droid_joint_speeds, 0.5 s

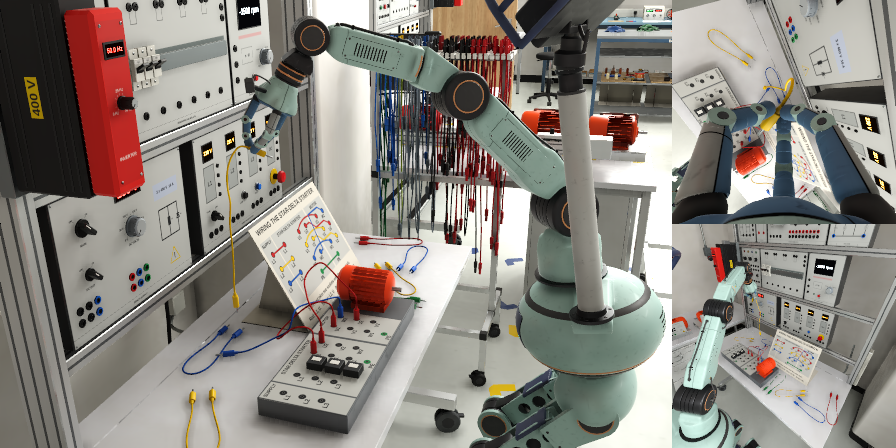R joints -33 29 36 -7 76 82, 585 333 528, 46 24 -86, 59 -80 10, 4, tips 0 -20 145, 5 0 146, -5 3 147. Torso joints 219. Base. Camera -65 1580 881, 33 -87 -36, -94 -34 -3

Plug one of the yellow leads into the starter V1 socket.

[0.01, -0.03, 0.77, 0.01, -0.85, -0.05, 0.89, 0.000, 0.000, 0.000, 0.000, 0.000, 0.000, 0.000, 0.000, 0.000, 0.000, 0.000, 0.000, 0.000]
